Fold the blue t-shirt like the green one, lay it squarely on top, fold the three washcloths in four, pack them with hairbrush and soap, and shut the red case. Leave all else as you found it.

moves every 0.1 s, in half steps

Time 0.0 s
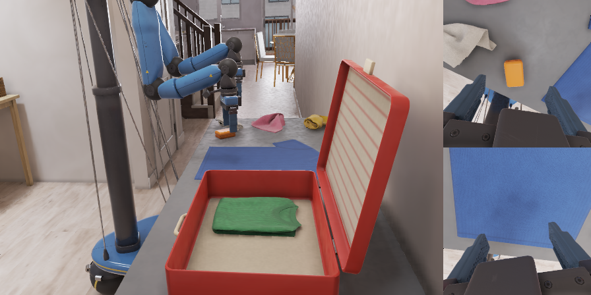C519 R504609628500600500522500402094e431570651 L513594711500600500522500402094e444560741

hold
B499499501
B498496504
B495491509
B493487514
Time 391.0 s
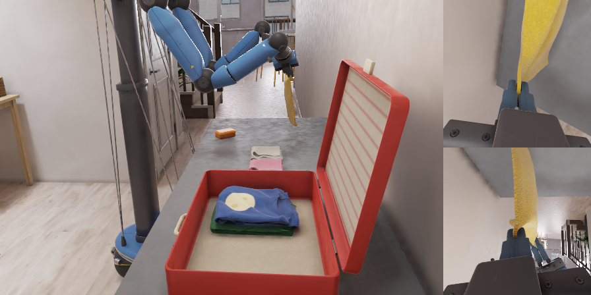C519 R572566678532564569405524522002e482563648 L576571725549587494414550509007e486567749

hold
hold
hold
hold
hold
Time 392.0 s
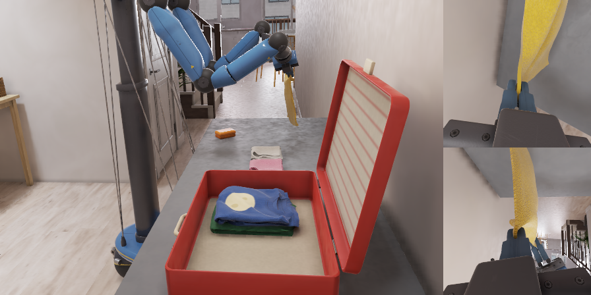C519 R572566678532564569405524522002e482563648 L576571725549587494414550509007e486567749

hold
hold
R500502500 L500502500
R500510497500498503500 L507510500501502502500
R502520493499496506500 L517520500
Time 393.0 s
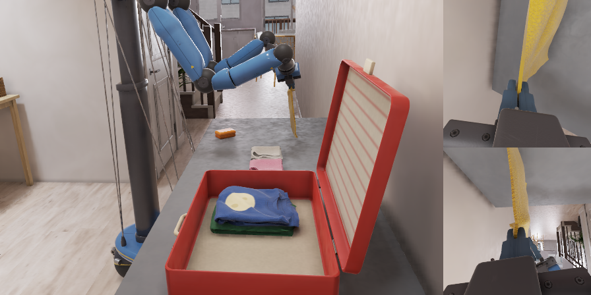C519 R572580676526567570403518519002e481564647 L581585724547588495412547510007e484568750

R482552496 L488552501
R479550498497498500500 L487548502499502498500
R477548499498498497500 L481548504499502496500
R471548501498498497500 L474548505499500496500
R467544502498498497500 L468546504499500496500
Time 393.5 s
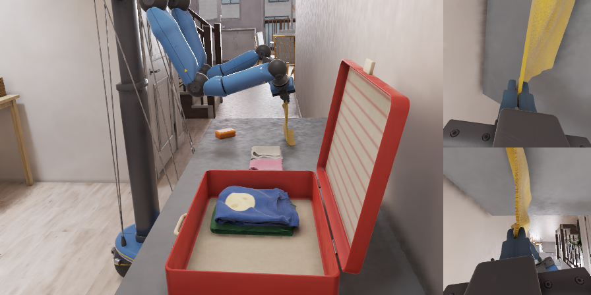C519 R566594675526567569404520518002e473568648 L576599725549587494414549511007e474572753

R461542501498498497500 L462542506
R457540502498498497500 L458542506500500497500
R455540503498496497500 L456542505499500496500
R458538504499496496500 L458538506499500496500
R458536504498498494500 L459536505500500497500
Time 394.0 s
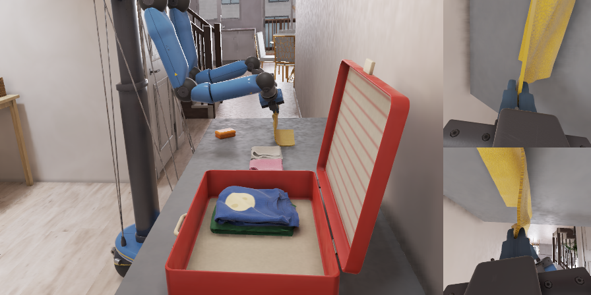C519 R555606676527567569404524515002e461572650 L565611726552585494416553510007e460575757

R458536504496498495500 L459536505500500497500
R457534502497498492500 L458534506499500496500
R455532503496500491500 L458532506
R454530504496500491500 L455530506500500497500
R454530504496498491500 L453528507500500497500
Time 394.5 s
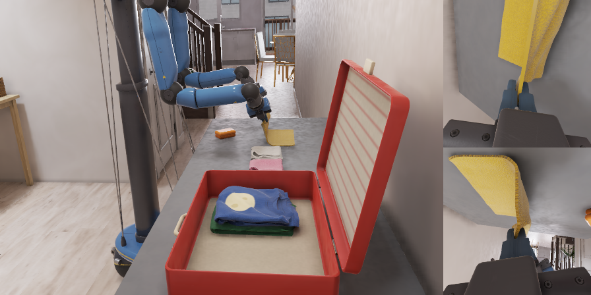C519 R543615678532567567406531513002e446575652 L553620728555583494417555510007e447576762

R452528503496498491500 L453528507500500497500
R451528504496500491500 L452528506499500496500
R451526504497500492500 L450526507
R451522504498500494500 L450522507
R449522505 L450522507
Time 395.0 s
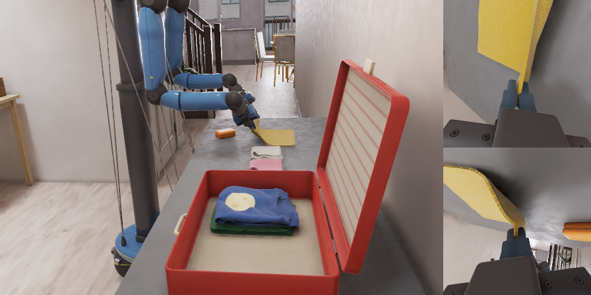C519 R529623679537566566409539512002e430575655 L539628729557582493419557510007e434574768

R448522504 L449522508
R448520504 L446520508
R449518505 L448518506
R456512505 L458514506
R470508503 L469510505
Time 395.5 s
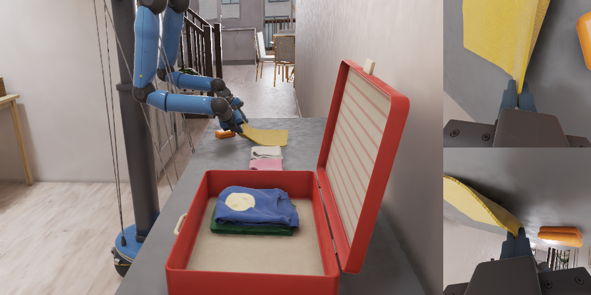C519 R515628681537566566409539512002e417574658 L525633731557582493419557510007e425571776

R486506501 L485506503
L496502501502500499500
R500500497
hold
hold
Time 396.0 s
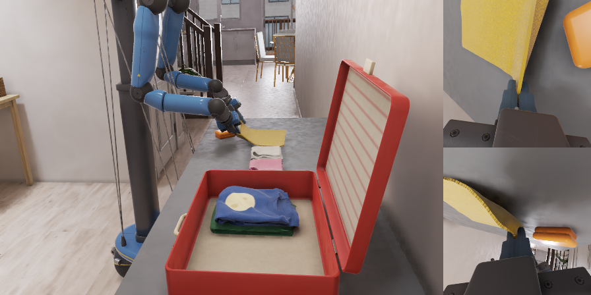C519 R513629681537566566409539512002e415573658 L523634731557582493419558510007e424570778

R504486499 L504488499501500504500
R510474497500500503500 L509474498501500512500
R519464496500500507500 L516462495500500517500
R526458495500500510500 L521458495503500520500
R532458493499500508500 L527462493504498522500
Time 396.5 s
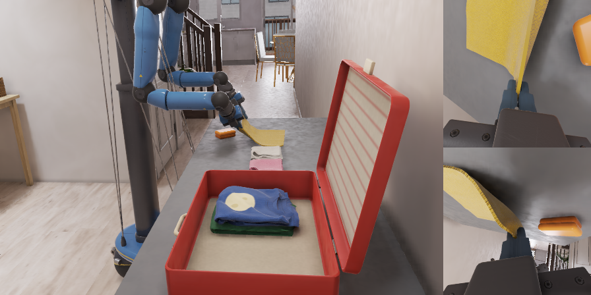C519 R517621680534567566407535512002e419574657 L526626730548588494413548511007e428572773

R537464493500500507500 L531468492503498520500
R540470490503500508500 L538472492503500520500
R546472488503500508500 L543474491503500520500
R551478488503500508500 L547480490501500519500
R551484488502500509500 L549486489503500518500
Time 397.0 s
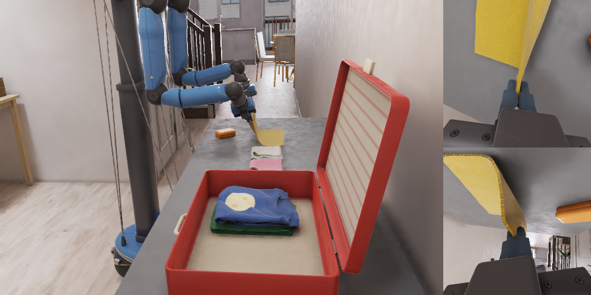C519 R529613678529568567405528513002e434576654 L537619728530595496405530511007e447576762

R551492488500502507500 L549494489503500518500
R549502486502502506500 L547502490502500516500
R548512487503500508500 L546510488501500514500
R548518487502500509500 L544516490501500514500
R548524487500502507500 L543520491502500513500
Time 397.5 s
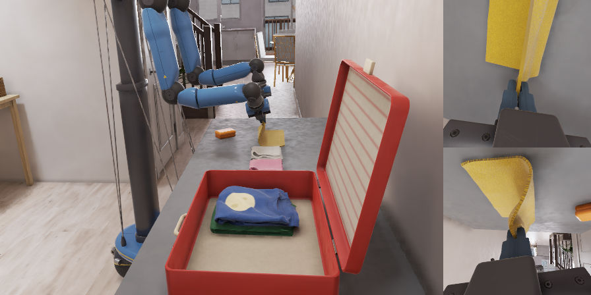C519 R543615674524568569403520514002e451575651 L550620725515599498402515511007e468574754

R546528488500502507500 L540524490502500513500
R542530489500500507500 L536526491501500512500
R537530490500500507500 L531526492501500512500
R536534491 L527528493501500512500
R534538492500502503500 L524530492500500510500
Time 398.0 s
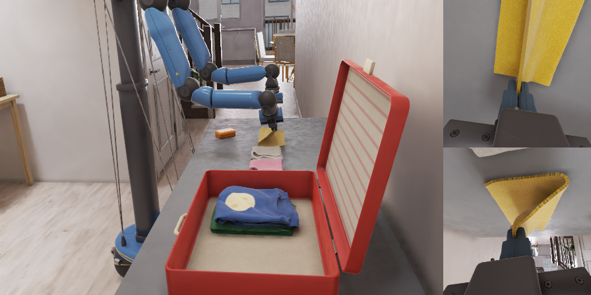C519 R555624672521569570402514515002e465571648 L560628722503600500401503512007e483569749

R531542492499502506500 L520532493502500509500
R528542491499500506500 L518534494502500509500
R522536493500500503500 L512528496500500507500
R514528495500502503500 L508520497501500504500
R505514496 L503510498500500503500
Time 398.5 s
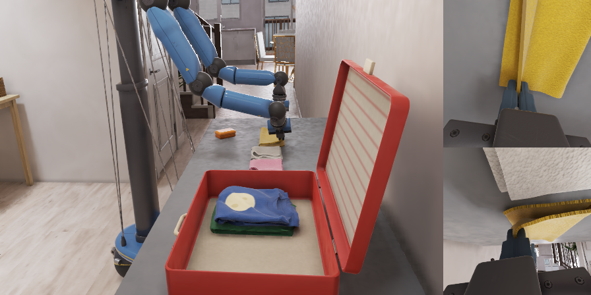C519 R562635670518569570402511516002e477566645 L565636721495600501401495512007e493564746

hold
hold
hold
R500500500
R500502500500500500531 L500500503500500500530
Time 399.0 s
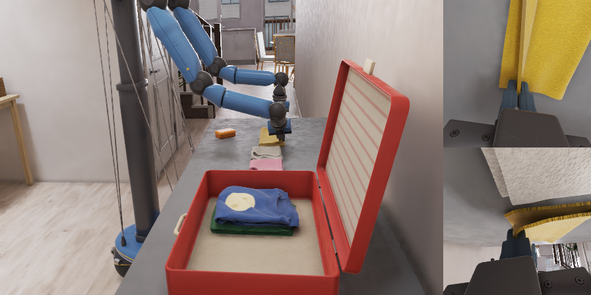C519 R562635670519569570402510516002e478565645 L564637720495600500401495512007e493563746

R504504499 L498502501
R509506498498500501500 L498502501502500499500
R518502497 L507500500
R522500496 L516498498500500497500
R521494495 L518492497499500496500
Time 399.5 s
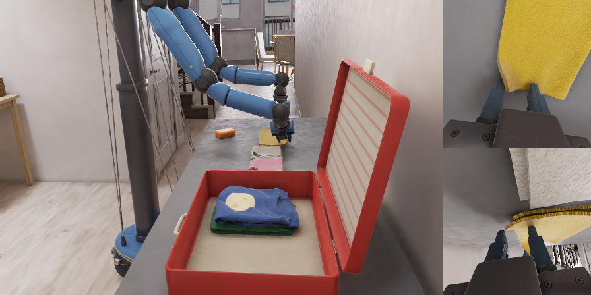C519 R565636669518570569402510516033e483562644 L566637721496600501401496512036e494563746

R516488495 L513488498499500496500
R511480494 L510480500499500496500
R504474495 L506474501499500496500
R498472494 L502472499499500496500
R498474494 L499474498499500496500
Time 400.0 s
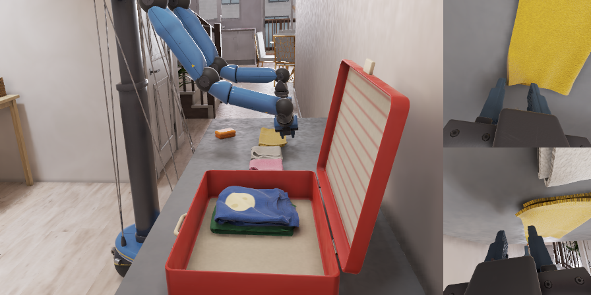C519 R568630668518570569402510516033e484562643 L569631720500600500401500512037e493563746

R498474494 L499476498499500496500
R496476495 L497478500499500496500
R494478495 L494478502500500497500
R491476494 L494476502500500497500
R488474494 L491476502499500496500
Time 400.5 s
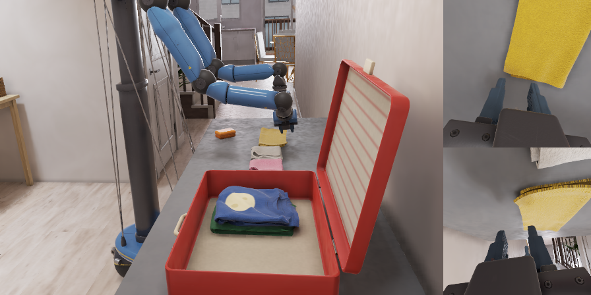C519 R567624666518570569402510516033e480564643 L568625720504600500401504512037e490565747

R488476494 L488478501499500496500
R489482496 L488482501500500497500
R492486496 L493488500
hold
L500498500500500500500
